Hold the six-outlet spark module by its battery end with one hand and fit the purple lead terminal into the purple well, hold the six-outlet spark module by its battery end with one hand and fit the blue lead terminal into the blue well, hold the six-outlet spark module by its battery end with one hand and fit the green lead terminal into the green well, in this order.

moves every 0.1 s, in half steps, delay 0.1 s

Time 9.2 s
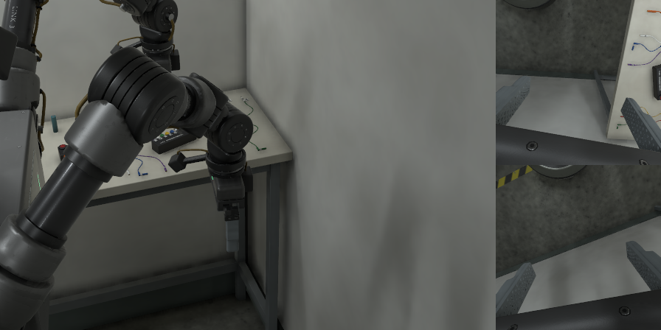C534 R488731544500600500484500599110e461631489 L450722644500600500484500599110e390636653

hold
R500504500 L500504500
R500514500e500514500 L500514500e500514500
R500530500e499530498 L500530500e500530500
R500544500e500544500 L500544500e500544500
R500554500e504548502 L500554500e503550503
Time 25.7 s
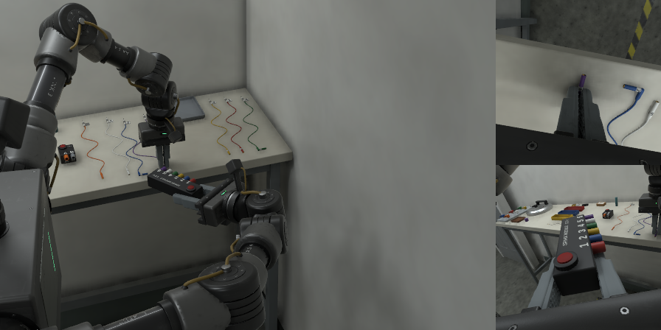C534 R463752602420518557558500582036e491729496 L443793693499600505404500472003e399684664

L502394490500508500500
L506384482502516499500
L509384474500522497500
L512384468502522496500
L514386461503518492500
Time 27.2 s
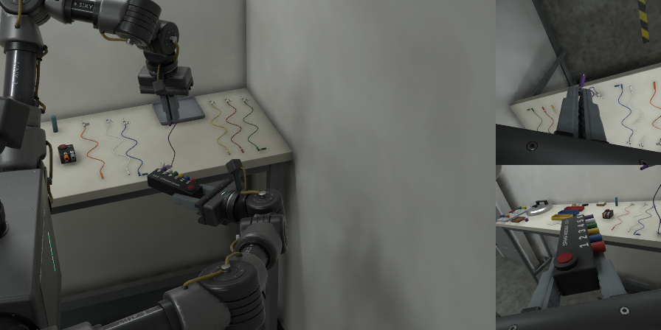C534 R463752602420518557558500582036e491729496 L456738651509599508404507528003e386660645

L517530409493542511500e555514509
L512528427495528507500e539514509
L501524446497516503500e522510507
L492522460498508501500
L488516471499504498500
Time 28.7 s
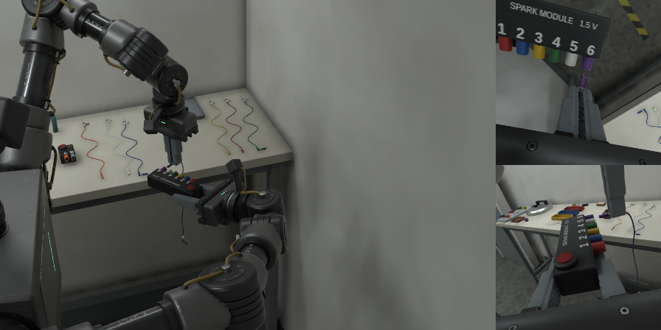C534 R463752602420518557558500582036e491729496 L458748626503600503418501558003e398662646

hold
hold
hold
L499498496
L495498491498500501500
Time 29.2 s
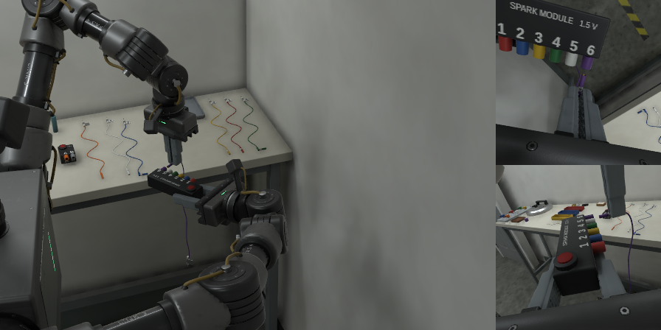C534 R463752602420518557558500582036e491729496 L458748626503600503418501558003e398662646

L494498490
L495498491
L495500491e501504504
L494500490e502508509
R503500503501502502500 L492500491e502510512
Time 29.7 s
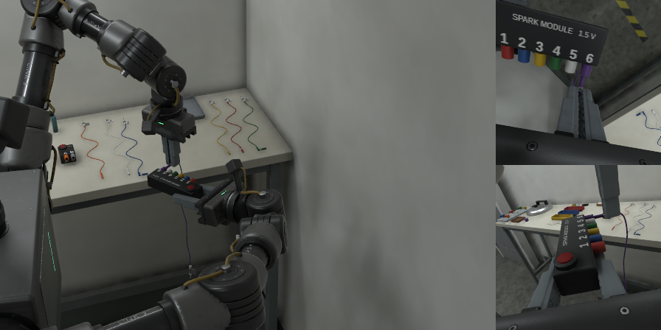C534 R463752602420518557558500582036e491729496 L457748624503600503418501558003e398662646

R504500507501504502500 L492500491498500501500e502510512
R506498510500506500500 L494500490497500503500e501508507
R510498512500510500500 L494500490
R512498514498514501500 L493498485
R513498515498516501500 L491498484494500502500
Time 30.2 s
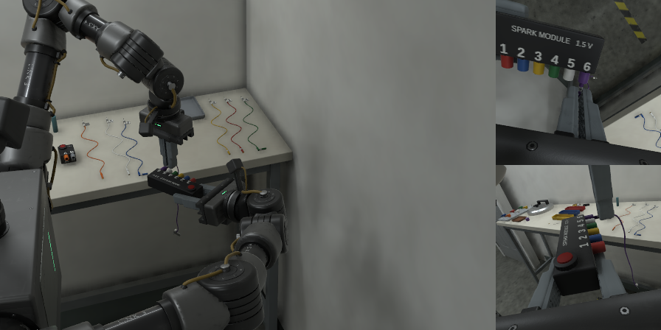C534 R463752603419518556557500582036e490729497 L455748622502600503418500558003e398664648

R514498517500516500500 L491500484
R517498520500518500500 L491500484
R515498521 L491500484
L493500485
R506498508498514501500 L498500491497502503500
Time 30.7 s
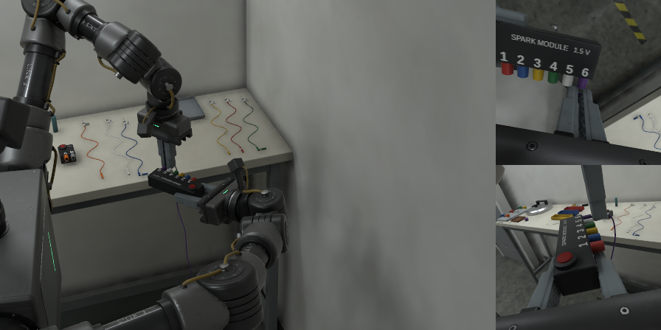C534 R463752603419518557557499582037e490729498 L455748621503600503418501557004e398664648

R500498500498508501500 L502500499498502501500
R497498497498504501500 L505500503500500500500
R496498495501500502500 L505500506
R495498494501496502500
L501500504502500499500
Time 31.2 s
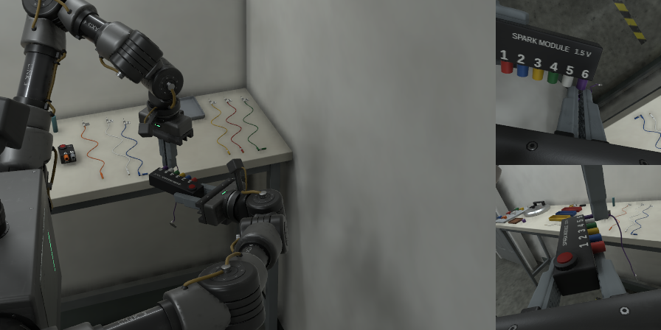C534 R463752603421518559560500580036e491729496 L455748622502600502418501558003e398664648

hold
hold
hold
hold
hold
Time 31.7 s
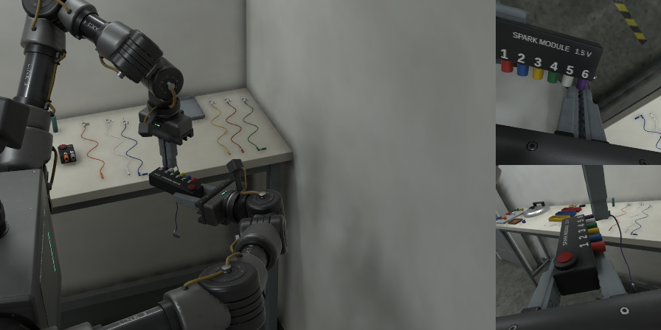C534 R463752603421518559560501580036e491729496 L455748622502600502418501558003e398664648

hold
hold
hold
hold
hold
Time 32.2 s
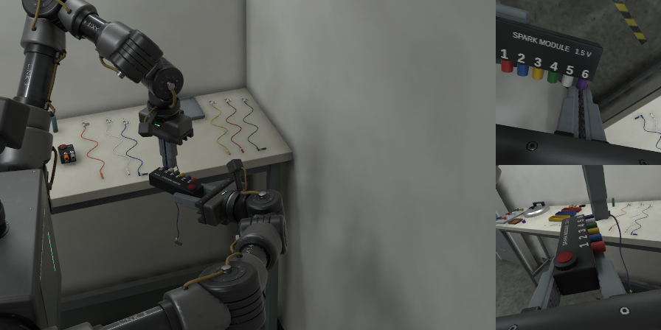C534 R463752603421518559560501580035e491729496 L455748622502600502418501558003e398664648

hold
hold
hold
hold
hold
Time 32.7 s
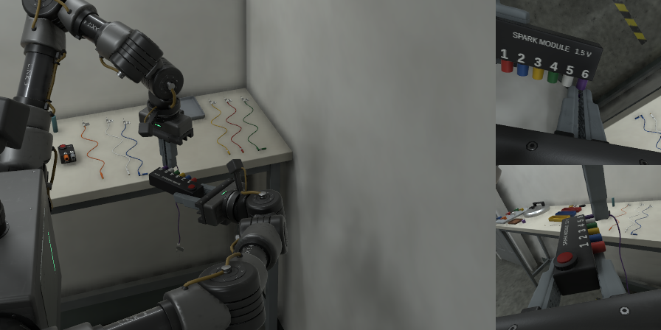C534 R463752603421518559560501580035e491729496 L455748622502600502418501558003e398664648

L499500498
L496500495502500499510
hold
R497498497 L499498498
hold
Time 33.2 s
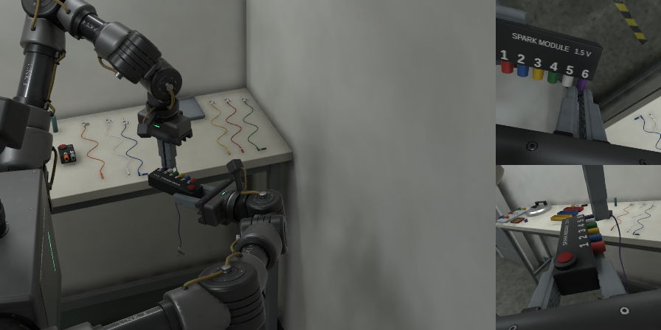C534 R463752602420517557558500582035e490729496 L455748621503600502418501558014e398664648

L499494498
L499472498500498500500
L497448505500496500500
L484436534503486500500
L472440569503474500500e443486491
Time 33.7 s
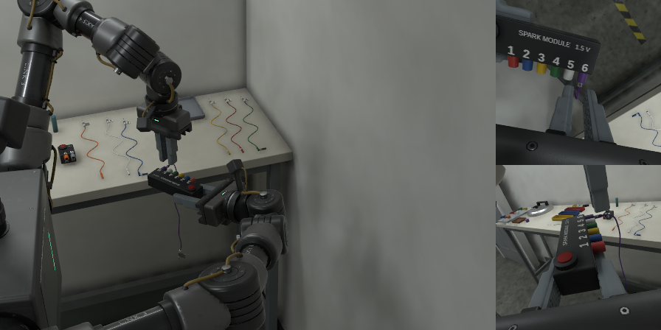C534 R463752602419517557558500582035e490729496 L455743622503600502418501557013e395662646

L460464597502464499500e433496502
R498500504500502500500 L453490614503460497500e432500503
R493500514500516500500 L451518618504460499500e441508508
R487500524497530500500 L454540613504464499500e456516514
R482498526497536500500 L456564603504466502500e473526523
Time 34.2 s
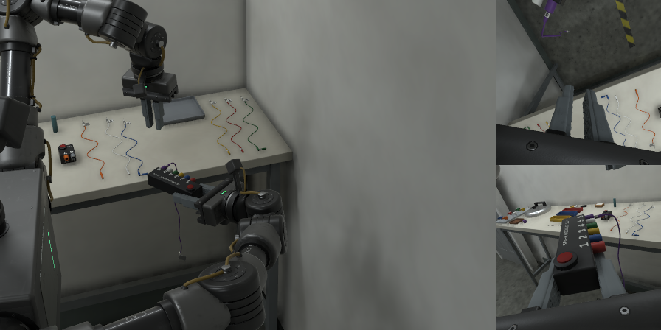C534 R462752604422517560561500579035e491728495 L445736645503600505405502531013e380661647

R481498524499534498500 L458582593503468503500e484530527
R483500523500534500500 L462594588503470503500e493542538
R483500523500534500500 L463600584503470503500
R481500521500534500500e500482497 L465602579503470503500
R480498522500534500500 L464604578503468500500
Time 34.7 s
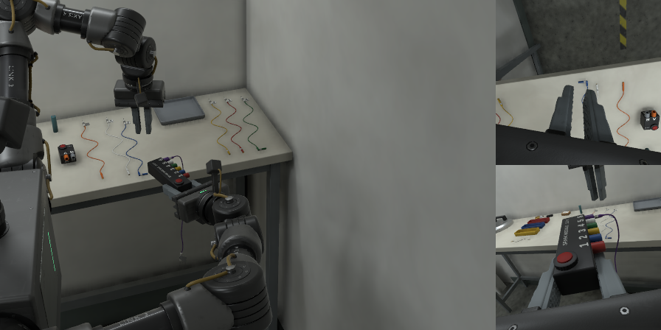C534 R458752610444518580582501557035e493724490 L435756669500600506400500503013e375671655

R480498522500534500500 L467604573503468500500
R481498521500532500500 L471602562503470500500
R483500520500532500500 L483592541504476502500
R483498520501534502500 L491578521506482500500
R481496518503534500500 L497560505503490500500
